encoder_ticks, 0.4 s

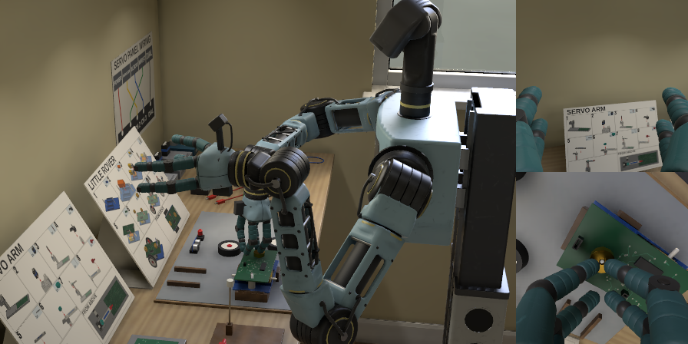R joints 69 42 -86 116 69 -85 -51, 406 -104 91, 7 4 -100, -57 82 0, 3, tips 19 -10 131, 19 10 131, -19 10 131, -19 -10 131. L joints 24 29 38 136 58 -85 88, 470 373 485, 98 -19 -7, -19 -98 3, 112, tips 19 66 131, 19 -66 131, -19 -66 131, -19 66 131. Torso joints 679. Base. Camera 82 1598 980, 17 -91 -37, -98 -18 0
2836,2523,1073,3364,2833,1085,1467,3,19,-10,131,19,10,131,-19,10,131,-19,-10,131,2322,2377,2483,3591,2707,1078,3051,112,19,66,131,19,-66,131,-19,-66,131,-19,66,131,679,0,0,2048

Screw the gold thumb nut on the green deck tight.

2781,2517,1121,3361,2780,1008,2188,5,19,-11,132,19,10,132,-19,10,131,-19,-10,130,2325,2380,2480,3589,2706,1077,3053,112,19,66,131,19,-66,131,-19,-66,131,-19,66,131,678,0,0,2048
